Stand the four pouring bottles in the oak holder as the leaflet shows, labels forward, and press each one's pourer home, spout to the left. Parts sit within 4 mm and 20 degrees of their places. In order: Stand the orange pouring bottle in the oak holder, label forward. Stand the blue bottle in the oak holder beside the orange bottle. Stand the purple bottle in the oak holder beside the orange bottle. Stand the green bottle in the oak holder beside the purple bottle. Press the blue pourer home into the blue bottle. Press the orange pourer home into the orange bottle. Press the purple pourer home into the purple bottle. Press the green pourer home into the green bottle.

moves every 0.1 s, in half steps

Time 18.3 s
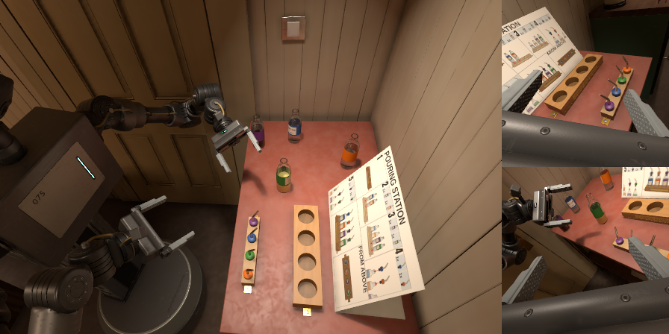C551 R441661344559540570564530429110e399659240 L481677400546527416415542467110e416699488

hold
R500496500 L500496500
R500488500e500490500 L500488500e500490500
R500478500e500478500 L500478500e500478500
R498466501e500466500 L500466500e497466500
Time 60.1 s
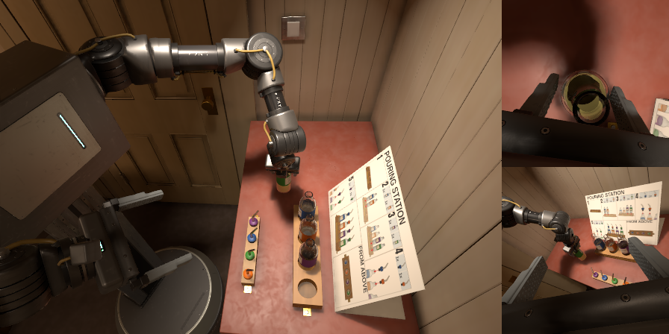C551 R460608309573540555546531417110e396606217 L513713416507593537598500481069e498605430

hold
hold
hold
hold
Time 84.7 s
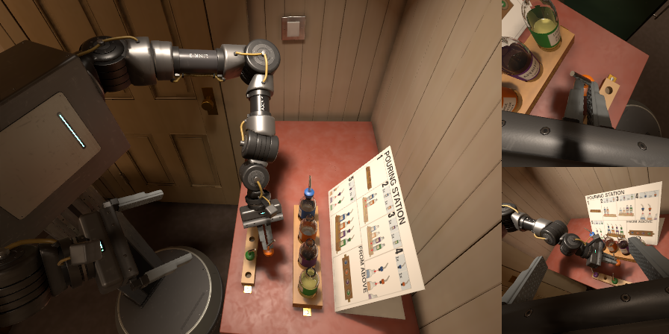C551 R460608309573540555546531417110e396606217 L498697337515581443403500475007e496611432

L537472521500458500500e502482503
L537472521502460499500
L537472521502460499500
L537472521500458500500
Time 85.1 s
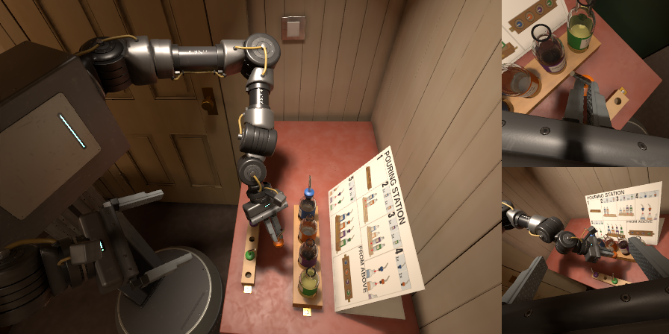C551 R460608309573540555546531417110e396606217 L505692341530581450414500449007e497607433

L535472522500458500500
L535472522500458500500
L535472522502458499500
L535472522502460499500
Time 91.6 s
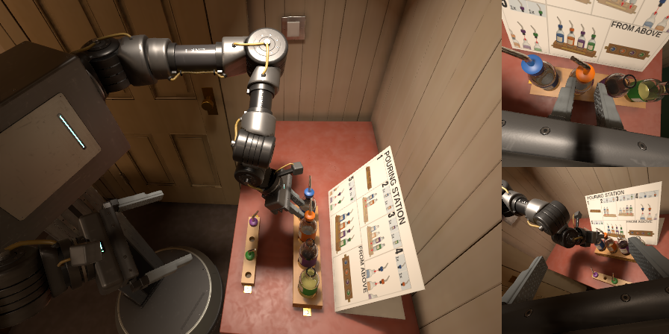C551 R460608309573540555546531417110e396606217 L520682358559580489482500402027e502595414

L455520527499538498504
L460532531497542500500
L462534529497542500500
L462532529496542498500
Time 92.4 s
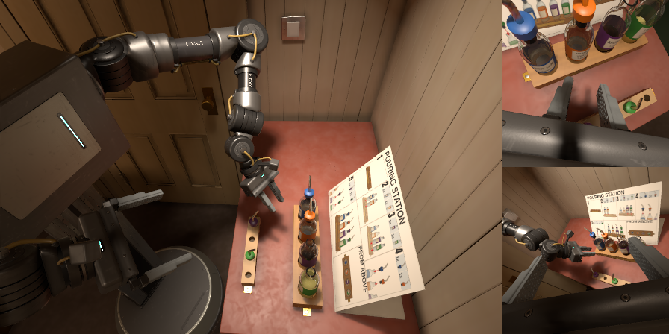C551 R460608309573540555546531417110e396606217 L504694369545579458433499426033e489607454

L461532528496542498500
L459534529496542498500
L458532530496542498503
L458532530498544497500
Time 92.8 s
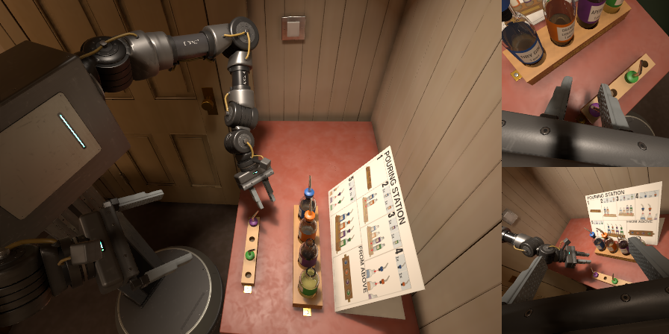C551 R460608309573540555546531417110e396606217 L497700374534578447417499445036e481609464

L458532530498544497500
L458532530498542497500
L457532533497540500500
L459530529497538500500
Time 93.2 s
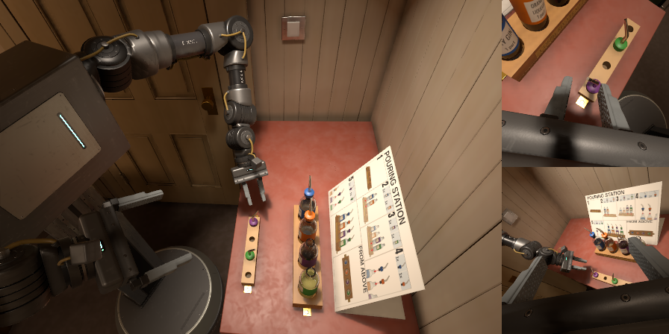C551 R460608309573540555546531417110e396606217 L488707381517576437404500474036e477609470

L465526527499534498500
L472520520499526498500
L480514514500516500500
L492506506500508500500e493506505
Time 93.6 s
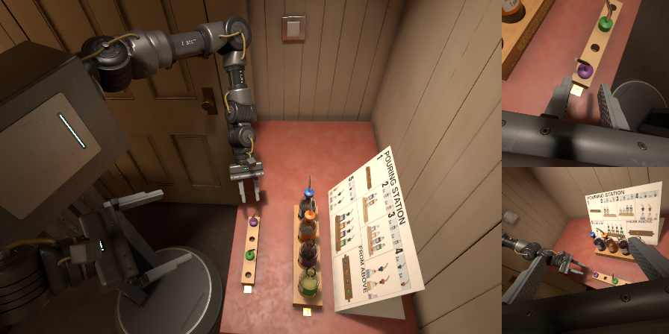C551 R460608309573540555546531417110e396606217 L483711385507576435401501489036e476610471

hold
hold
hold
L502510489
L501524477500500500494
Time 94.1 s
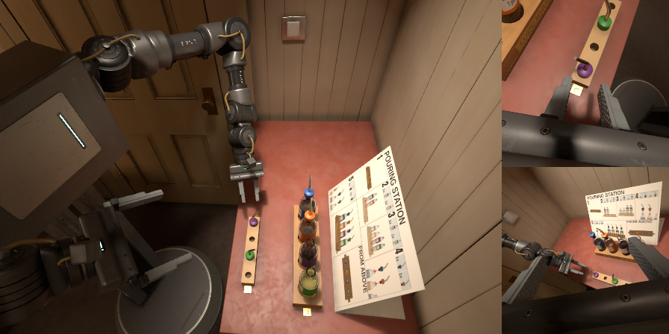C551 R460608309573540555546531417110e396606217 L483711384507576435401501490036e475611471

L502544462
L505554452501500502489
L505550455
L502536469
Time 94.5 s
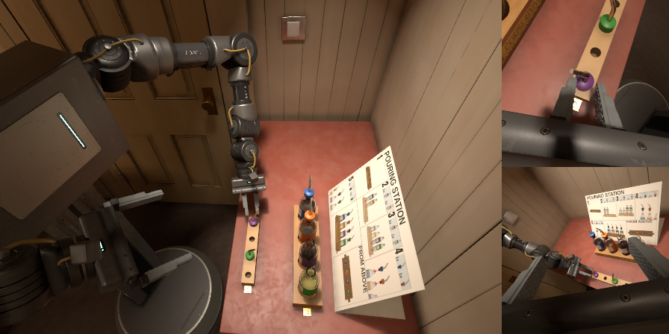C551 R460608309573540555546531417110e396606217 L484720376506576435400500490025e480619462

L501518484
hold
hold
L498500501500500500475
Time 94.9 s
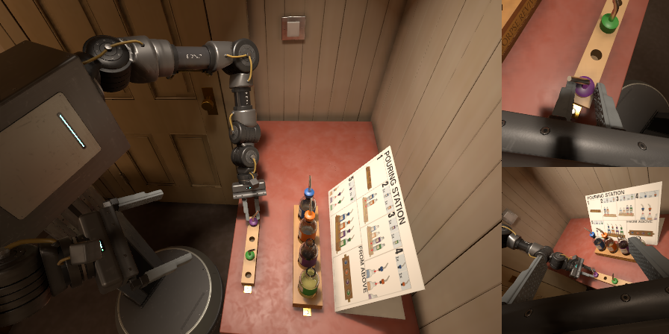C551 R460608309573540555546531417110e396606217 L484723374506576435400500490025e481621459

L500500500
hold
hold
hold
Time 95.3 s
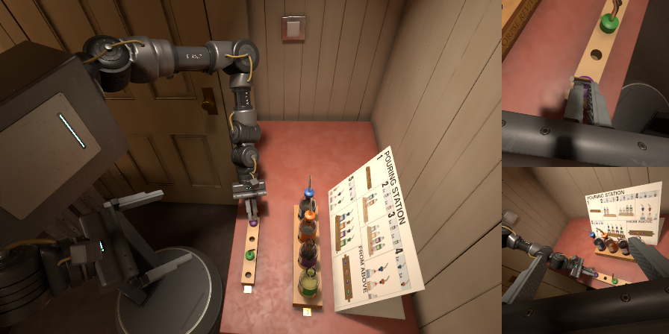C551 R460608309573540555546531417110e396606217 L484723374506576435400500490007e481621459

hold
hold
hold
L500488500
L500474500
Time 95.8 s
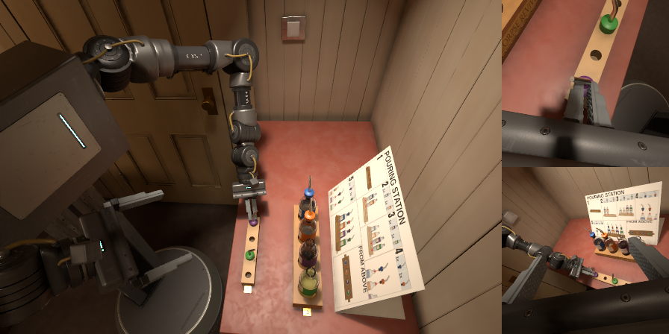C551 R460608309573540555546531417110e396606217 L484721374506576435400500490007e481621460

L500462500
L502454499499498498500
L512446486499492498500
L526442474500482500500
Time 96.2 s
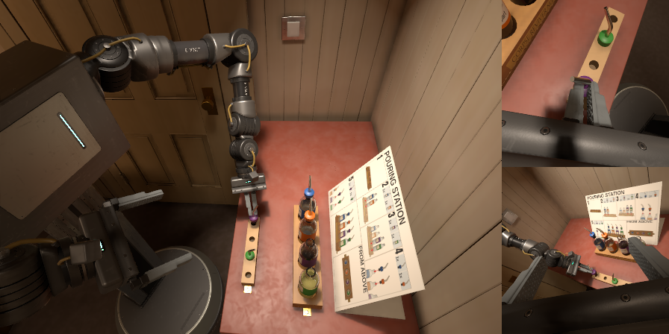C551 R460608309573540555546531417110e396606217 L486712372509575435401501487007e480616463

L544446459500472500500e517480486
L556456451500464500500e525488470
L562458442500460500500
L562454442500460500500
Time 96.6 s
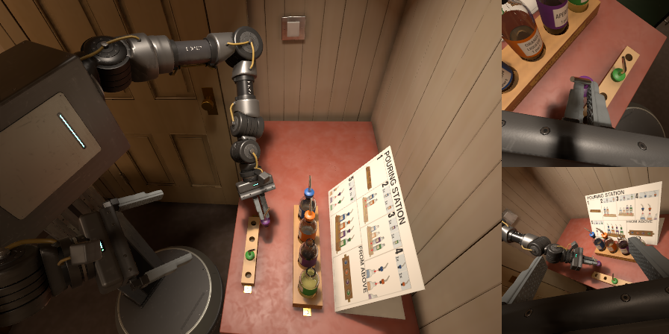C551 R460608309573540555546531417110e396606217 L496703363524576439407500463007e484613459

L563446443500460500500
L562442446500460500500
L561442447500458500500
L559442446500458500500
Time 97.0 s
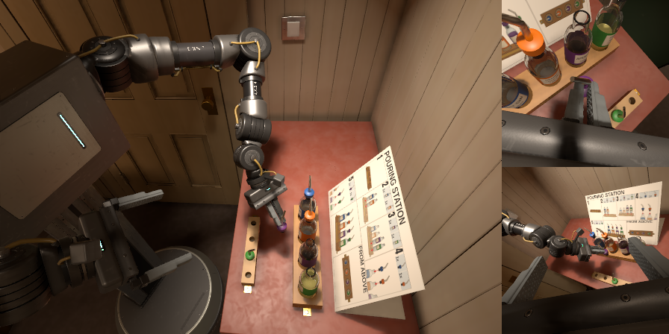C551 R460608309573540555546531417110e396606217 L508692352540576448421500439007e491611448

L558442447500458500500
L556444451503458500500e543460401
L552446456503458500500e537458393
L548448456500460500500e528456392
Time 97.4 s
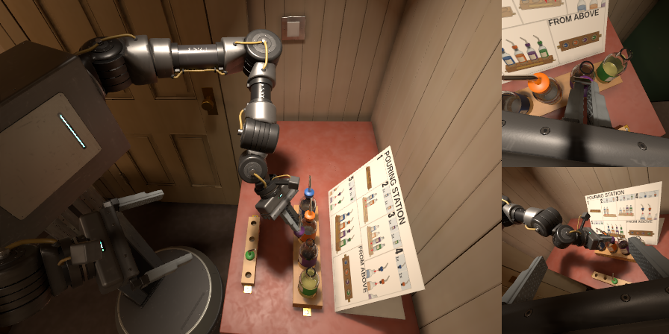C551 R460608309573540555546531417110e396606217 L519681342552576461440500420007e498604431

L542458463500462500500
L535474470502466499500
L522500482502478499500
L510518490500490500500
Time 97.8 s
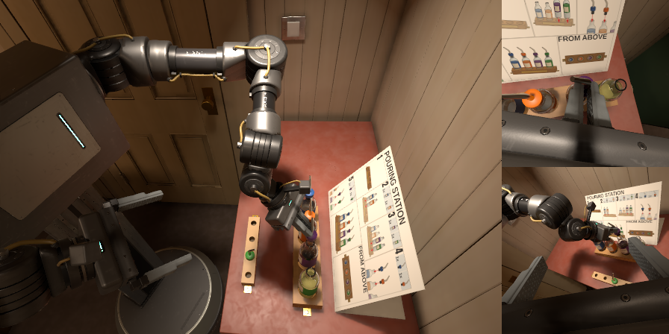C551 R460608309573540555546531417110e396606217 L525677337559576472457500410007e501599414

L501522502
L500510503
hold
hold
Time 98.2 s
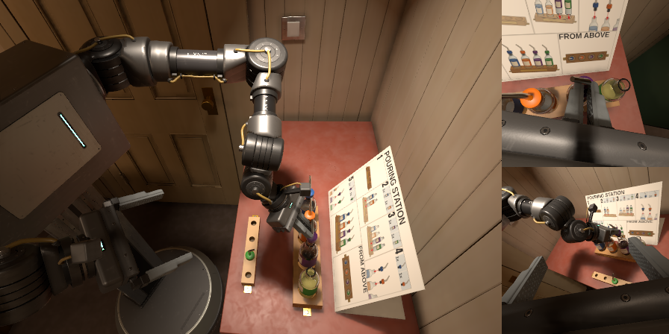C551 R460608310573540555546530417110e396606217 L526679337559576472457500410007e501601413

hold
hold
hold
L497504500
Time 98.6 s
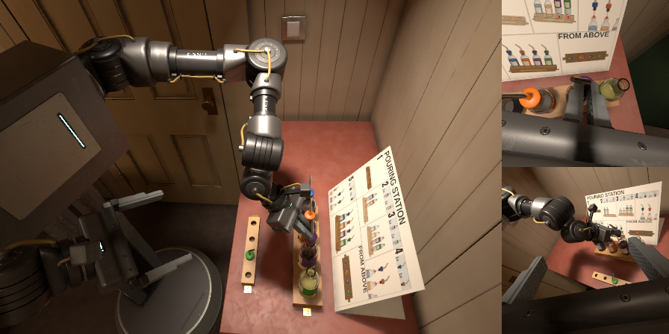C551 R460608309573540555546531417110e396606217 L525679337559576472457500410007e501601413

L495508496
L495510496
L499512498
L500512500
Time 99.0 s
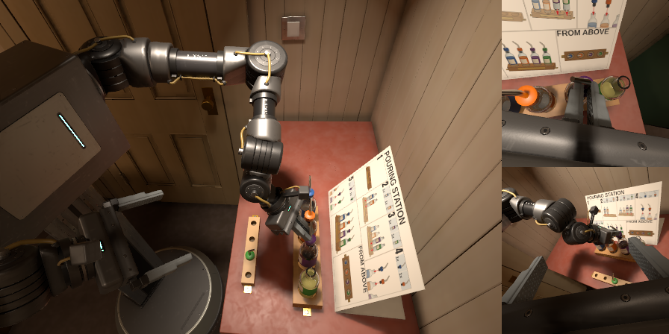C551 R460608309573540555546531417110e396606217 L525681336559576472457500410007e501602413

L501512502
L501510502
L500510500
L500508500
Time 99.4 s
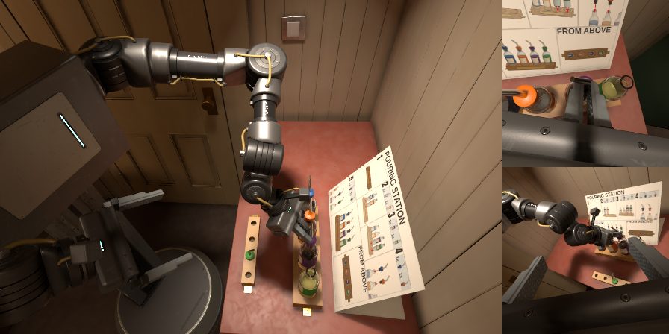C551 R460608309573540555546531417110e396606217 L525683337559576472457500410007e501604413

hold
hold
hold
L498506501
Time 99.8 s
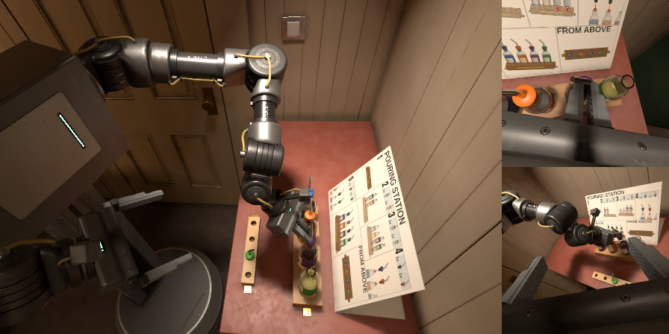C551 R460608309573540555546531417110e396606217 L525684337559576472457500410007e501604413

L498514501
L498520501
L499522498
L498526501501500502500
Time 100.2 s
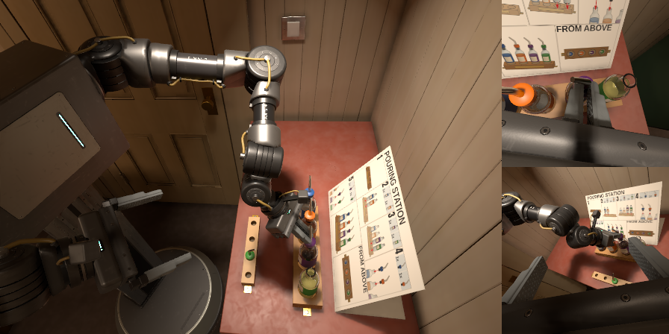C551 R460608309573540555546530417110e396606217 L525686337560575471457500410007e500606413

L500534500
L501540502
L502546503
hold
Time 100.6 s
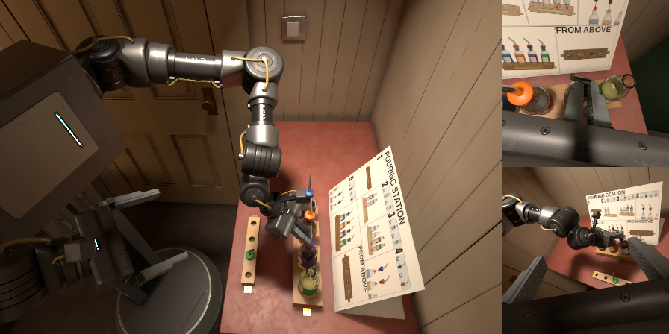C551 R459607310573540555547530417110e396606217 L525686336562573470458499409007e500607414

hold
L501534502
L501520502
L501506502
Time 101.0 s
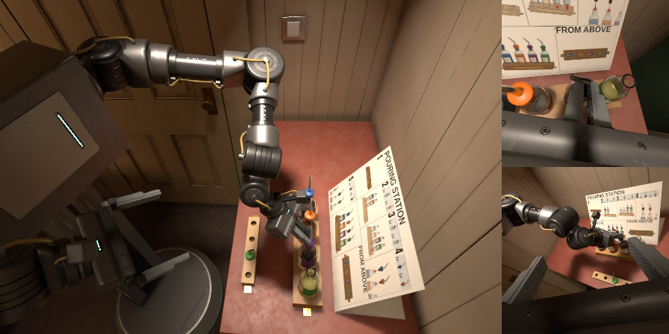C551 R459608309573540555546530417110e396606217 L525686336561574471458499409007e500607414

L501494502
L500492503
hold
hold
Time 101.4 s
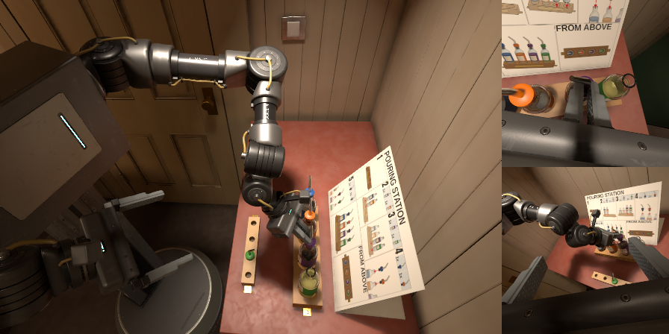C551 R460608309573540555546531417110e396606217 L525685336558576472457499410007e500606413

L498494501
hold
L500502500
L500508500
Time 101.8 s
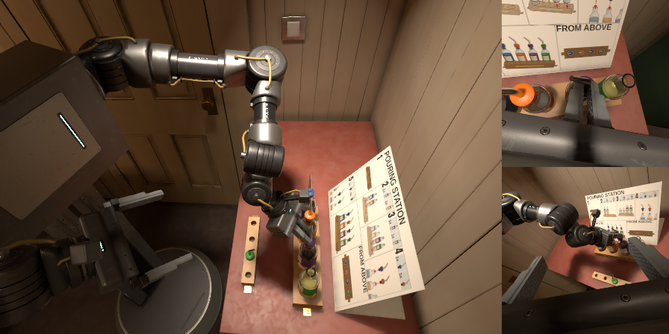C551 R460608309573540555546531417110e396606217 L525685337558576472457499410007e500606413

L498510501
hold
L500504503502500499519
hold
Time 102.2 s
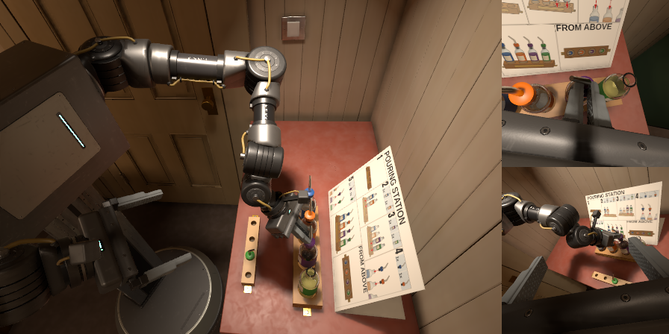C551 R460608309573540555546531417110e396606217 L525686337559576472457500410014e500606413

hold
hold
hold
hold
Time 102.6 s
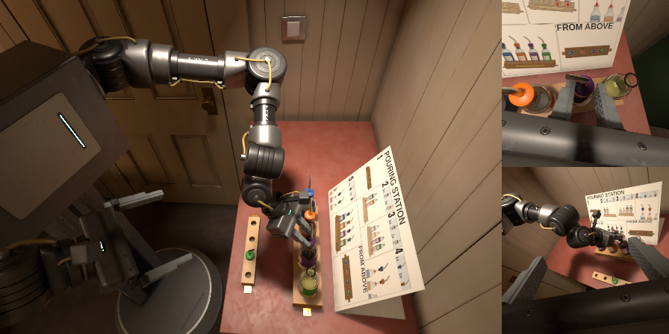C551 R460608309573540555546531417110e396606217 L525686337559576472457500410026e500606413

L491488504
L481478508500502500500
L468476513500510500500e505478521
L458484517500522500503
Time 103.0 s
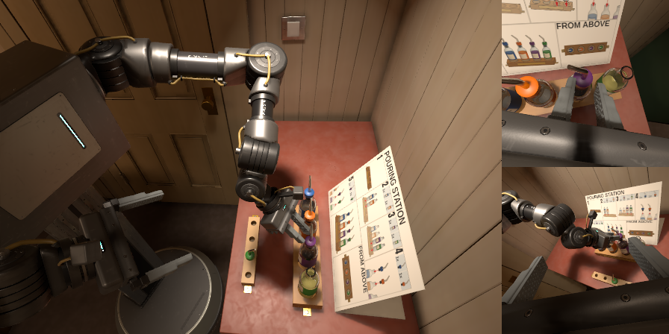C551 R460608309573540555546531417110e396606217 L522683338558576471455500411026e501604415

L458500517500532500500
L462516515498540501500
L468526513498542501500
L471528511498544501500
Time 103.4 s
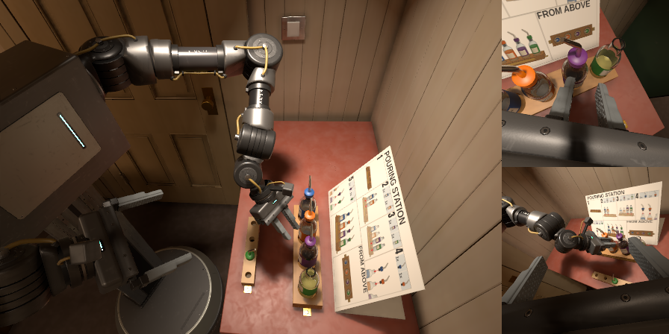C551 R460608309573540555546531417110e396606217 L513686341548576456432500427029e498605428

L470530509500544500500
L470528509500544500503
L466530512500544500500
L468528513497542500500
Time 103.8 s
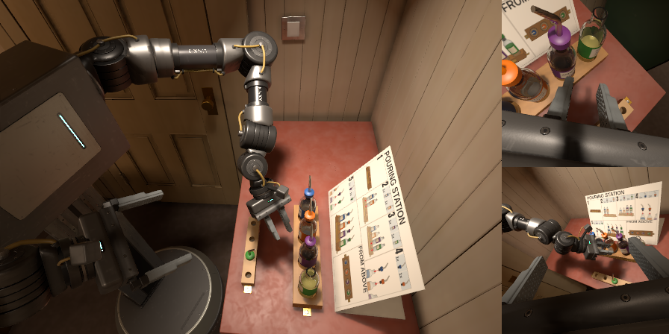C551 R460608309573540555546531417110e396606217 L507692343533576444414500450032e495609438

L468528513497542500500
L468528513498542501500
L468528513500542500500
L466528514500542500503e497498510
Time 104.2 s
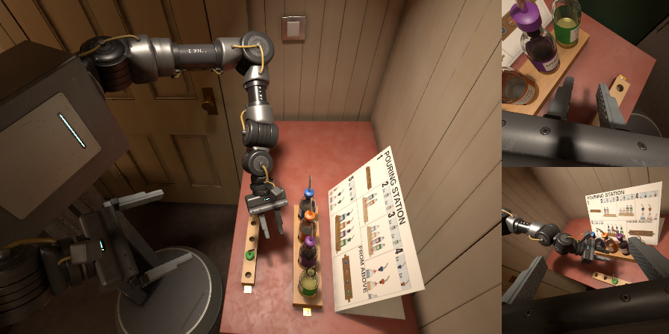C551 R460608309573540555546531417110e396606217 L501697346516576437403500476032e492611444

L466528514500542500500
L466528514500544500504
L469528515500544500500
L467528516500542500500
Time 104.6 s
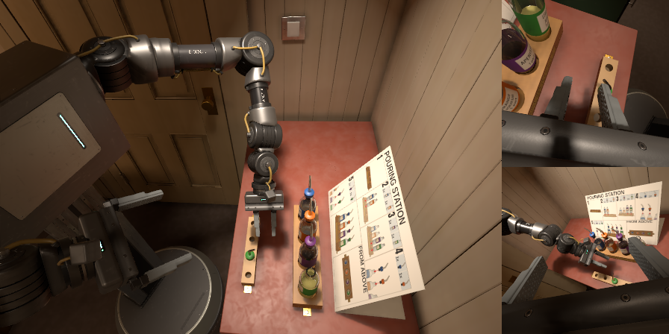C551 R460608309573540555546531417110e396606217 L495703349497575435400500505036e492611444

L466530517501542502500
L466530517501542502500
L472526515500538500500
L474522516500534500500
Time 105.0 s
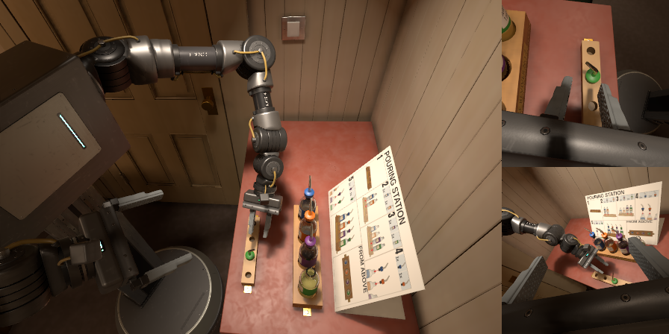C551 R460608309573540555546531417110e396606217 L488708352479576438405500532036e493612441

L479516512500526500500
L487510506500518500500
L492506503
hold
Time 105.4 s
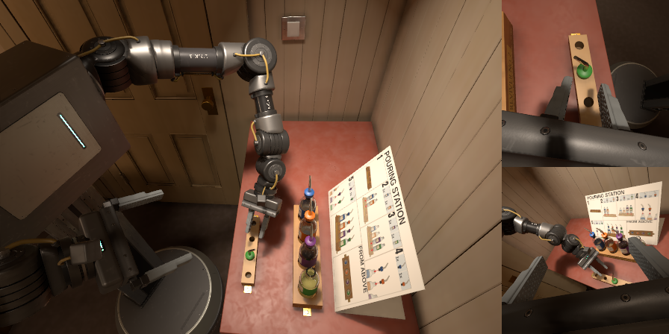C551 R460608309573540555546531417110e396606217 L486710353472576441409500542036e494612439

hold
hold
L497512492
L492526481500502500494
L484544467
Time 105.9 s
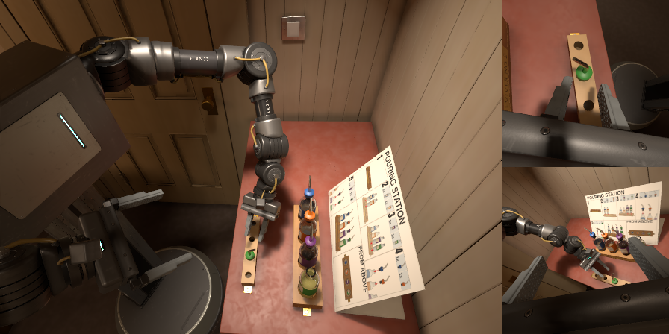C551 R460608309573540555546531417110e396606217 L485713352472576441409500542036e494614437

L480554458500500500489
L479550461
L485538472
L494518485
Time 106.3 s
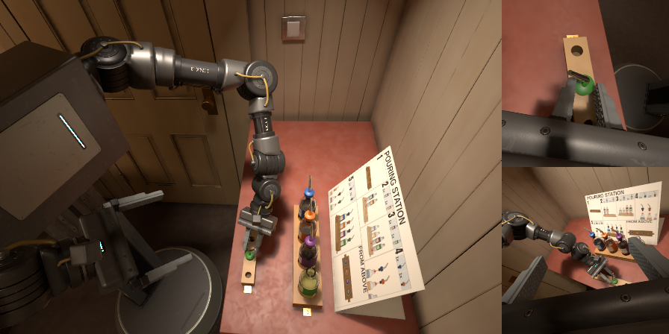C551 R460608309573540555546531417110e396606217 L482722345472576441409500542025e494622429

hold
hold
L500500503500500500475
hold
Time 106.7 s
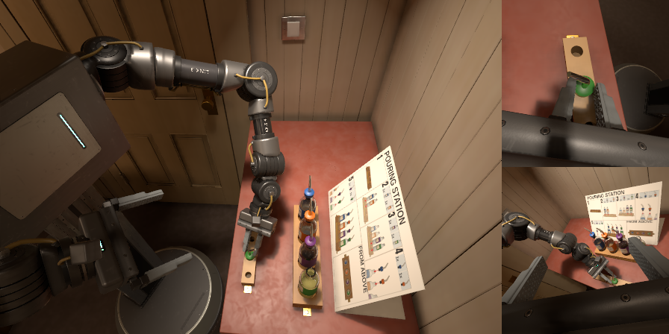C551 R460608309573540555546531417110e396606217 L481723344472575441409500542021e494623428

L500500500
hold
hold
hold
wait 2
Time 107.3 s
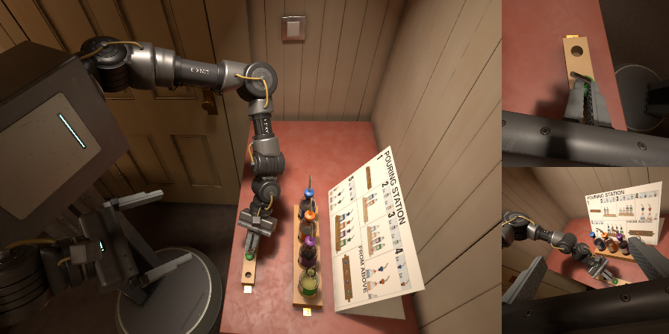C551 R460608309573540555546531417110e396606217 L481723344472575441409500542007e494623428

L500488500
L500474500
L500462500e509470509
L499454498
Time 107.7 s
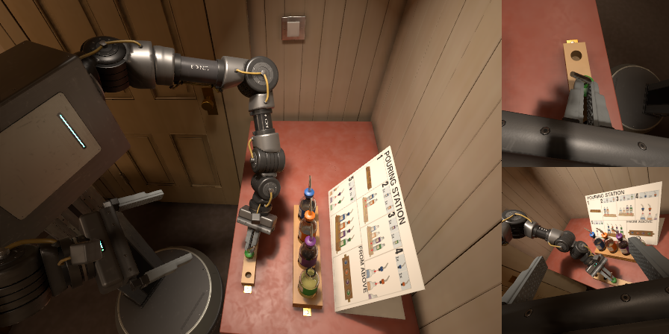C551 R460608309573540555546531417110e396606217 L482717344472576441409500542007e495620429

L507446493500492500500
L516442488500482500500
L523450481500470500500
L530460476500464500500
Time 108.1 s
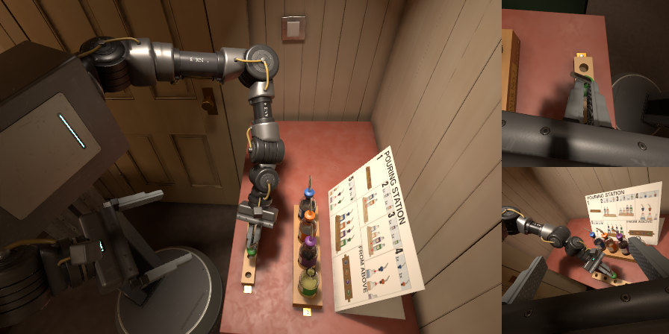C551 R460608309573540555546531417110e396606217 L484708342479576438405500532007e495614433

L533468474500460500500
L535468473500458500500
L536470475500458500500
L534470476500458500500
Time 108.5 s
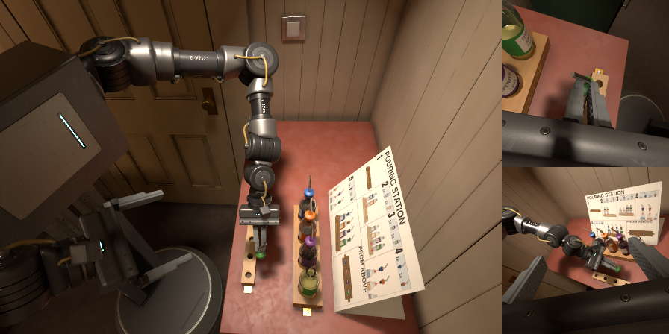C551 R460608309573540555546531417110e396606217 L492701336499576435400499501007e495613434

L534470476499460498500
L534470476499460498500e506494484
L537470476500460500500e508490477
L536470475500458500500e511488470
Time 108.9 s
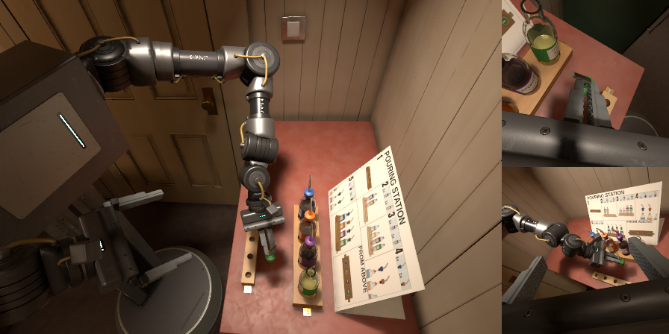C551 R460608309573540555546531417110e396606217 L499695332517576437403499474007e496612432

L536470475500458500500
L535472477500458500500
L534470478500460500500
L535470480502460499500
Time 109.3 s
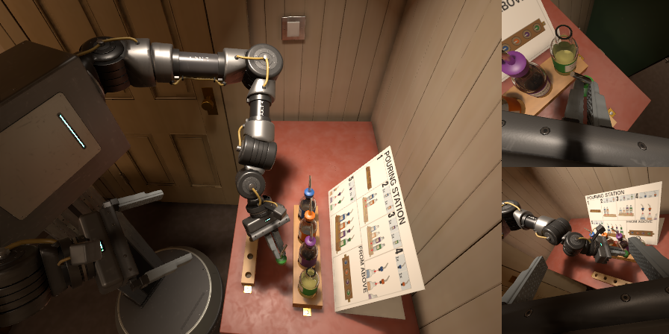C551 R460608309573540555546531417110e396606217 L506690327534576444415499448007e498611425

L535470480502460499500
L534470478500458500500
L534470478500458500500
L532470480502458499500
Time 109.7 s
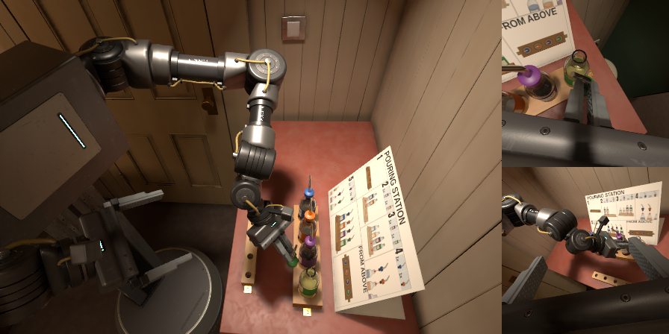C551 R460608309573540555546531417110e396606217 L513684323548576455432499426007e500608413

L533470481502460499500
L533470481500458500500
L532472482500458500500
L531472481500458500500
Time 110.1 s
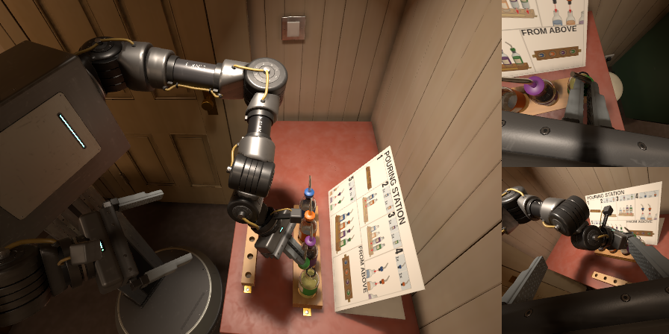C551 R460608309573540555546531417110e396606217 L519678319558575470455499411007e500605398

L527480483502462499500e489482415
L522492487502466499500e486480422
L514510492502478499500e492482447
L508522497e494496475
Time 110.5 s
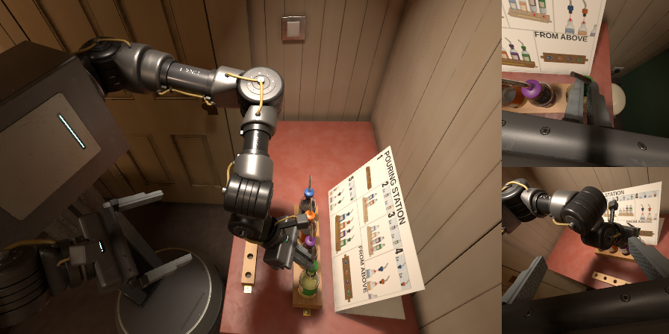C551 R460608309573540555546531417110e396606217 L523678317563575482473500404007e498601384

L503520500
hold
hold
hold
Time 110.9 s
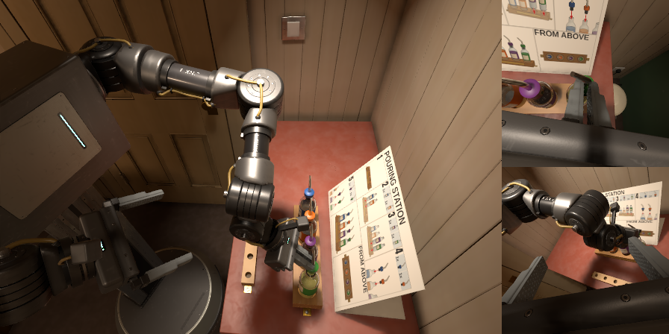C551 R460608309573540555546531417110e396606217 L523679317563575482473500404007e497602383

hold
hold
L498500501
L496502501
